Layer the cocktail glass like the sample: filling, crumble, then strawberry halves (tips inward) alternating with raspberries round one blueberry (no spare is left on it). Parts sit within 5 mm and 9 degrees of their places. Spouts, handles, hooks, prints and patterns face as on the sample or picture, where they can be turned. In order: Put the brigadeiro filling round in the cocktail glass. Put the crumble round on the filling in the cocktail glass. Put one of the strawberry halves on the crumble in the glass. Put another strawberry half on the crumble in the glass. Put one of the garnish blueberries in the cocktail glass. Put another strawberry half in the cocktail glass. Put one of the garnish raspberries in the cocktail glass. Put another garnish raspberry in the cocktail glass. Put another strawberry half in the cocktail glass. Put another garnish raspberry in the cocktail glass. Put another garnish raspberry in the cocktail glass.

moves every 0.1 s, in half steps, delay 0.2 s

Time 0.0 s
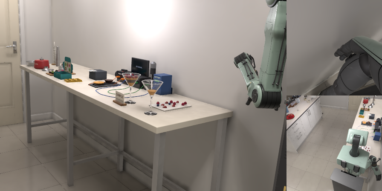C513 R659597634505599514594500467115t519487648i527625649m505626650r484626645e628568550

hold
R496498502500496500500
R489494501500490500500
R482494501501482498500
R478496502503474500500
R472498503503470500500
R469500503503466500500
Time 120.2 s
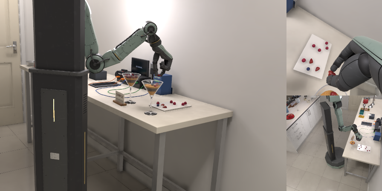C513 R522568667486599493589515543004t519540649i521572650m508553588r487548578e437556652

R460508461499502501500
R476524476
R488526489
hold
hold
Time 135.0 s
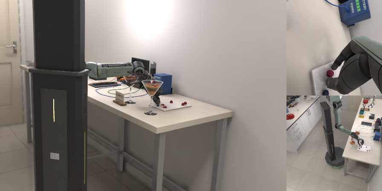C513 R525615694548587488527499596012t519534648i521577650m508553590r487548580e410560650

Rt500503500i500496500
Rt500503500i501496500
Rt500501500i500501500
Ri500500499m499500499r500500499
hold
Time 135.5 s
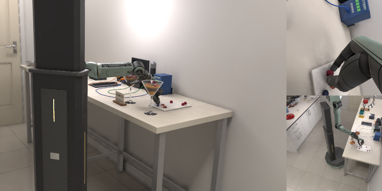C513 R525615694548587488527499596004t519540649i521572650m508553590r487548580e410560650

R500494500i500498500m500499498r500500498
R500488500
R500482500t500501500
R500478500
R500472500
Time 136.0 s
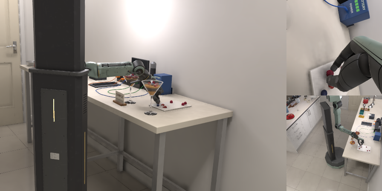C513 R526614694548587488527499596003t519540649i521572650m508552588r487548578e410560650

R500474500
R500484500
R500494500
Ri500498500
hold
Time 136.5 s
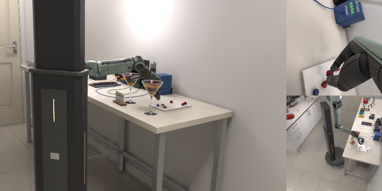C513 R525608694548587488527499596003t519540649i521572650m508552588r487548578e410560650

R500498500t500502500
R500484500
R500466497
R503454489
R507446481500502500500
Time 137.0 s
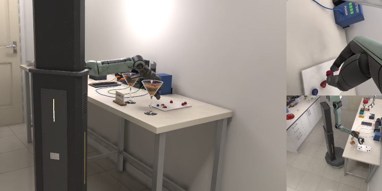C513 R525606694548587488527499596003t519540649i521571651m508552588r487548578e410560650

R509438471500504500500
R511432464500504500500
R511426452500504500500
R510424445500506500500
R506428438
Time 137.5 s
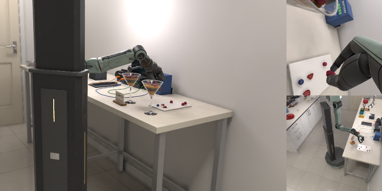C513 R527591688548587487529498596003t519540649i521571651m508552588r487548578e412560651

R503434431499504501500
R497438425
R489448421
R482462420
R476476422499498501500
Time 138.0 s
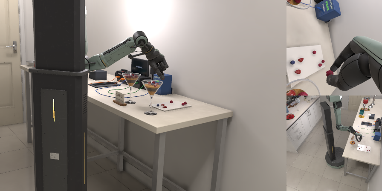C513 R528571670548587486532498595003t519540649i521571651m508552588r487548578e418559650

R474492432
R476508443499498501500
R485524465
R494532484
R499522496
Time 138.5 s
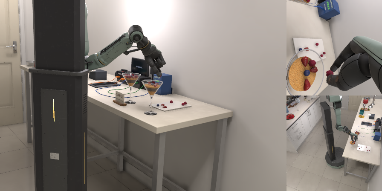C513 R522566651548587487530498595003t519540649i521571651m508552588r487548578e418559648

R500508500
hold
hold
R500510500
R500518503
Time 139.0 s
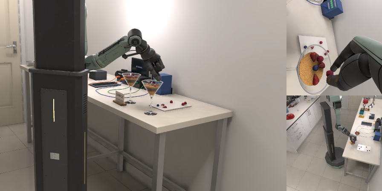C513 R521571649548587486530499595003t519540649i521571651m508552588r487548578e416559649

R500518503
R500514500
Rt500501500i500499500
Rt500499500i500501500
hold
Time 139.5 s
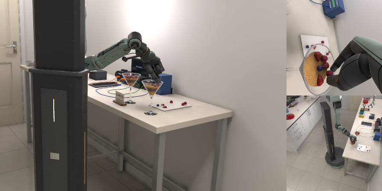C513 R521575649548587486531499595003t519540649i521571651m508552588r487548578e414560649

Rt500499500i500501500
Rt500498500i500502500
Rt500497500i499504500
Rm500500501r500500501
hold
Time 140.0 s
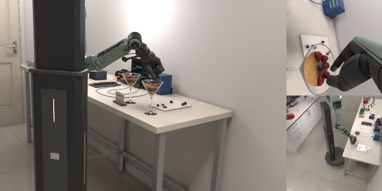C513 R521575649548587486531499595006t519538649i521573651m508552588r487548578e414560649

Rm500500502r500500502
hold
hold
Rt500500499i500499499
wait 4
R500488500t501499500i500502500
R501474501
R505466509501506501500
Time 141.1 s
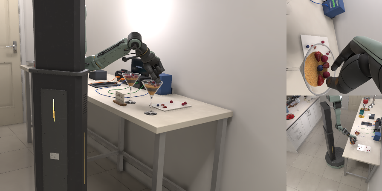C513 R521575649548587486531499595008t519536648i521575650m508552590r487548580e414560649

R512464519502514506500
R518474529504522510500
R522484537505530512500
R525492540506532510500
R522498540506532510500
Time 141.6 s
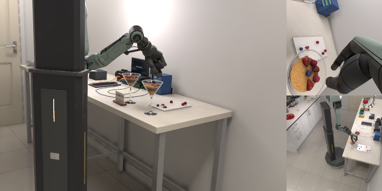C513 R523567653542589483540499592010t520535648i521576650m508552590r487548580e419559648

R522502537508534509500
R521506535509534508500
R518512535509534508500
R516516534508534506500
R515520529508534506500
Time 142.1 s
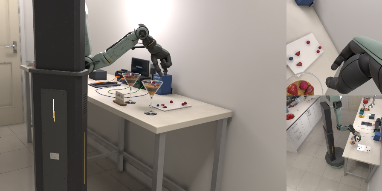C513 R529567663526594478567499574010t520535648i521576650m508552590r487548580e425559650

R513524526507534505500
R509530525505534503500
R507534523507536502500
R506534522507536502500
R505536520507534502500
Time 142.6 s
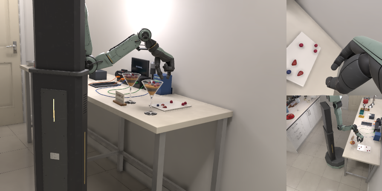C513 R532573671513597478588499548010t520535648i521576650m508552590r487548580e426558653

R503536519507534502500
R502536517508536500500
R501536516508536500500
R499536514507534499500
R499532514507534499500
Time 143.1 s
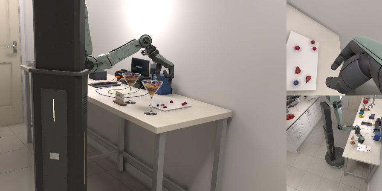C513 R533583677504598482599499515010t520535648i521576650m508552590r487548580e425559655

R498532515510534499500
R498532513509534498500
R497534511509536498500
R495534512509536498500
R495534512509534498500
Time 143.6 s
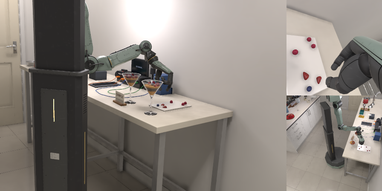C513 R533593681500599489598498482010t520535648i521576650m508552590r487548580e425558656

R495536510509532498500
R495538510507530496500
R497540508504522496500
R497540505503512497500
R499526501
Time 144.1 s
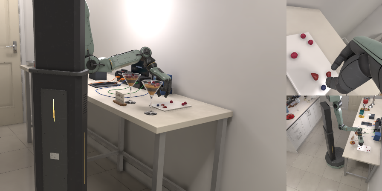C513 R531603684500600498587499451010t520535648i521576650m508552590r487548580e426558658

hold
hold
hold
R508512509500502500500
R513526518
R512530516500502500500
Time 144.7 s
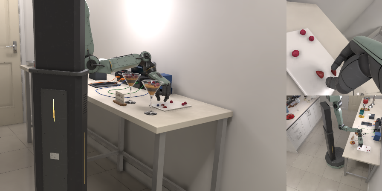C513 R531609685501600499584498447010t520535648i521576650m508552590r487548580e426558658

R505526509
R501514501
hold
hold
Rt500501500
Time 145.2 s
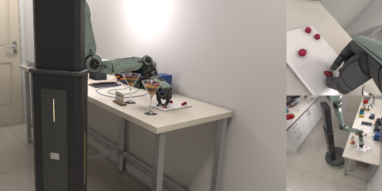C513 R533615688501600499584498445010t520535648i521576650m508552590r487548580e429557660

R501500501t500504500i500497500
hold
Rt499504500i500497500
Rt499503500i500497500
Rt499503500i500497500
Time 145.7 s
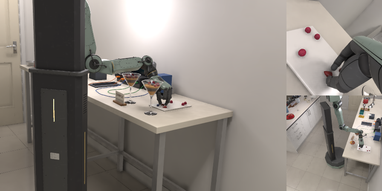C513 R533615688501600499584498445006t520538648i521574650m508552590r487548580e429557660

Rt500503500i500497500
Rt500503500i500496500
Rt500504500
Rt501500500i500501500m500500499
Ri500501500r500500499
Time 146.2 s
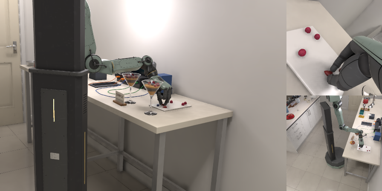C513 R533615688501600499584498445000t519542648i521570650m508552590r487548580e429557660

R501502499500504500500m500500498r500500498
R503502497500508500500t500501500i500498500
R507500496500510500500
R506500495500512500500
R506500495500514500500
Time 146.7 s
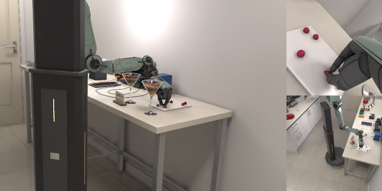C513 R534615687501600499581498442000t520542649i521570650m508552588r487548578e430557661

R506500495500512500500
R507500493500512500500
R507500493500514500500
R506502495500512500500
R506500495500512500500
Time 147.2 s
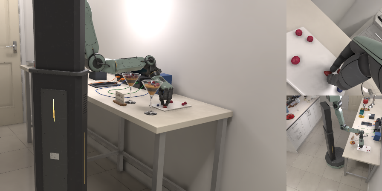C513 R536615686501600499574498432000t519542649i521570650m508552588r487548578e433556663

R507500493500514500500
R507502493499512501500
R505500493499512501500t500502500
R505500493500514500500
R506502492500512500500
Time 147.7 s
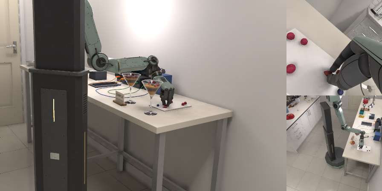C513 R538615684501600499565499424000t519542649i521570650m508552588r487548578e437555665

R506500492500512500500t501502499
R505500493500514500500
R505502493500512500500
R506502492500512500500
R503500492500514500500
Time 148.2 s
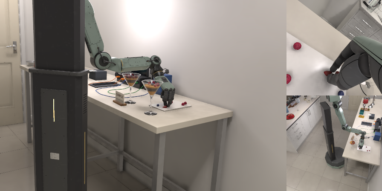C513 R539615682501600499555499416000t520543648i521570650m508552588r487548578e441554666

R503500492500514500500
R506500492499512501500t500501500
R508502488499510501500
R508502482500508500500
R511500474
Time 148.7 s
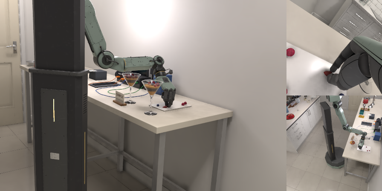C513 R540615680500600499544499410000t520543648i521570650m508552588r487548578e445552668

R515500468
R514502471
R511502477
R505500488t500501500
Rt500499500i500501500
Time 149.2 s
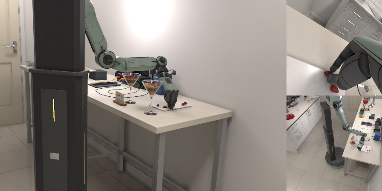C513 R544615672500600499542499409000t520543649i521570650m508552588r487548578e447551666

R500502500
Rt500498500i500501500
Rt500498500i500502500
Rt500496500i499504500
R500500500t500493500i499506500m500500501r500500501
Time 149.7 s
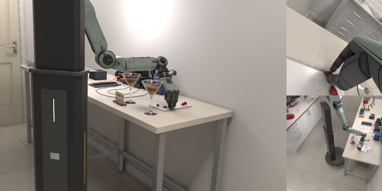C513 R544615671500600499542499409000t519542649i521571650m508552588r487548578e448551666

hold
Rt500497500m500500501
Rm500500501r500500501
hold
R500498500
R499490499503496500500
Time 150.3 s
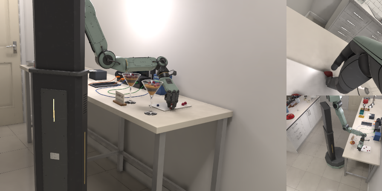C513 R544615671500600499542499409010t519535649i521577650m508552589r487548579e448552666

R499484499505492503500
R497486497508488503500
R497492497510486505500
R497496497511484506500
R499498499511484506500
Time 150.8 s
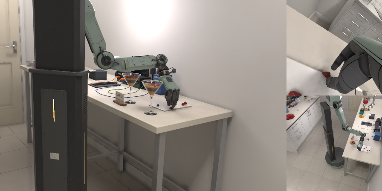C513 R544612671498600503548504413010t519535649i521577650m508552589r487548579e446552664

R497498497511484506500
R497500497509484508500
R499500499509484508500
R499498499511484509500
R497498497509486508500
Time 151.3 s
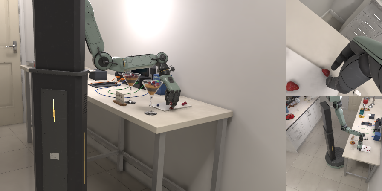C513 R543612671490599512561516422010t519535649i521577650m508552589r487548579e444554661

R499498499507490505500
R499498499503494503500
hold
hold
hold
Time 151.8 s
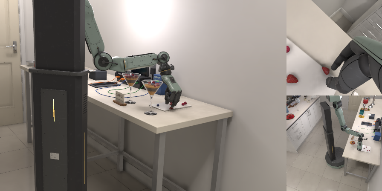C513 R542611671484597517567523430010t519535649i521577650m508552589r487548579e444554659

R508512500500496500500
R517522498500494500500
R514524498500494500500
R507520499
R501512501
hold
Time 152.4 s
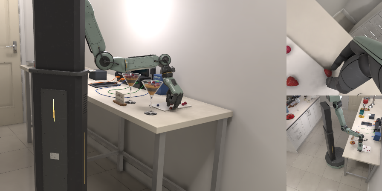C513 R545615671483597516569524432010t519535649i521577650m508552589r487548579e446553659

hold
Rt500502500i500498500
R500502500t500505500i501495500
Ri501495500
Rt500505500i501495500
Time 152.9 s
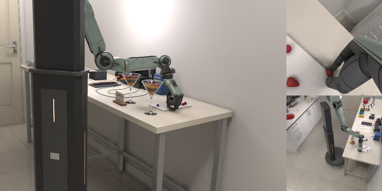C513 R545616671483597516570523432009t519536649i521576650m508552589r487548579e447553659

Rt500501500i500499500
Ri500499499m500500499r500500499
R500500500
R500496500m500500498
R500488500r500500499
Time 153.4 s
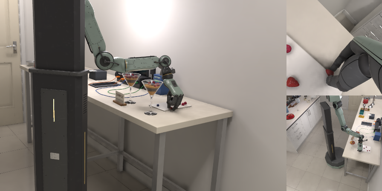C513 R545617671483597516570523432005t519539649i521572650m508552589r487548579e447553659

R500482500
R500476500
R500472500
R500472500
R500482500
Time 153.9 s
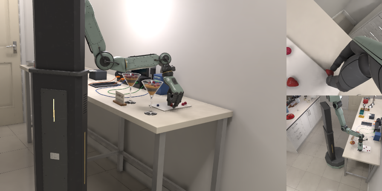C513 R545612671483597516570523432005t519539649i521572650m508552587r487548578e447553659

hold
hold
R500482500
R499464499
R496450493
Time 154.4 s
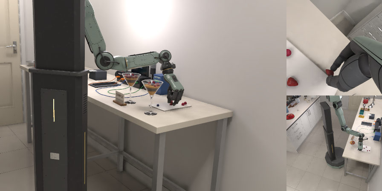C513 R545609671483597516570524432005t519539649i521572650m508552587r487548578e447553659

R491442487501502499500
R487432477500506497500
R481424466500506497500
R475418460502502496500
R473416457502496496500
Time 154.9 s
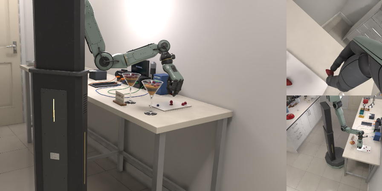C513 R543593667486598517568522430005t519539649i521572650m508552587r487548578e446553658

R469418456500486494500
R461420457502478493500
R443436460502482493500
R424456460500492494500
R414474467500506494500
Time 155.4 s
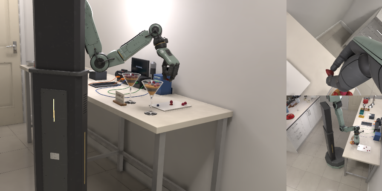C513 R534570655490598518577518438005t519539649i521572650m508552587r487548578e442555654

R412490471502516496500
R422504476501518499500
R436512479501516499500
R457522485500512500500
R475530493499508501500
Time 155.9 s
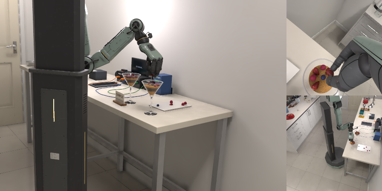C513 R512566647497598519572515432005t519539649i521572650m508552587r487548578e423559651

R490522498
R497508500
R500500500500500500500
hold
R500502500
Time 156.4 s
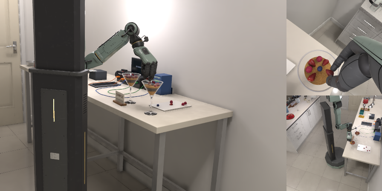C513 R507571645498598519568515428005t519539649i521572650m508552587r487548578e414560650

R500512500
R500520500
R500522500
R500518500
R500510500t500501500i500499500
Rt500499500i500501500
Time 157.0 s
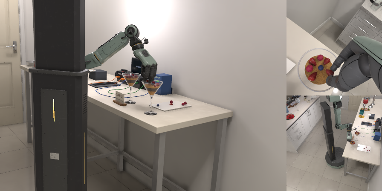C513 R507574645498598519568515429005t519539649i521572650m508552587r487548578e411560650

hold
Rt500499500i500501500
Rt500498500i500502500
Rm500500501r500500501
Rt500499500
